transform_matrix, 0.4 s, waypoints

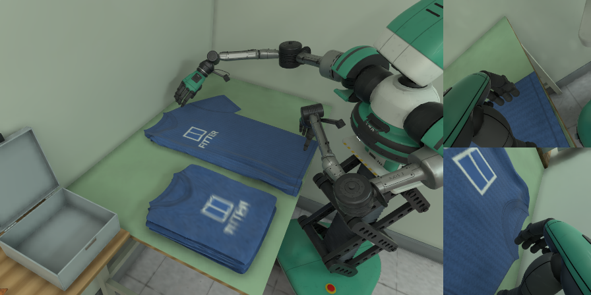R 568 -611 67, 30 -27 -91, 72 70 3, 73, tips 15 3 124, 21 90 126, 4 91 125, -12 91 122, -28 92 108. L 165 -212 61, -1 0 -100, 67 74 -1, 73, tips 15 -3 125, 21 -91 125, 4 -91 125, -12 -91 122, -27 -89 109. Base. Camera 856 574 792, -29 -72 -63, -95 32 8
right matrix: -0.626 0.718 0.303 0.568 0.667 0.695 -0.268 -0.611 -0.403 0.034 -0.914 0.067; gripper: 0.073; thumb: 0.015 0.003 0.124; index: 0.021 0.090 0.126; middle: 0.004 0.091 0.125; ring: -0.012 0.091 0.122; little: -0.028 0.092 0.108
left matrix: -0.740 0.672 -0.008 0.165 0.672 0.740 -0.002 -0.212 0.005 -0.006 -1.000 0.061; gripper: 0.073; thumb: 0.015 -0.003 0.125; index: 0.021 -0.091 0.125; middle: 0.004 -0.091 0.125; ring: -0.012 -0.091 0.122; little: -0.027 -0.089 0.109
base: 0.000 0.000 0.000

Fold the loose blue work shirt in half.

right matrix: -0.625 0.718 0.307 0.570 0.668 0.695 -0.267 -0.622 -0.405 0.038 -0.914 0.026; index: 0.021 0.091 0.126
left matrix: -0.741 0.672 0.001 0.168 0.672 0.741 0.000 -0.213 -0.001 0.001 -1.000 0.022; index: 0.021 -0.091 0.126; little: -0.027 -0.092 0.108
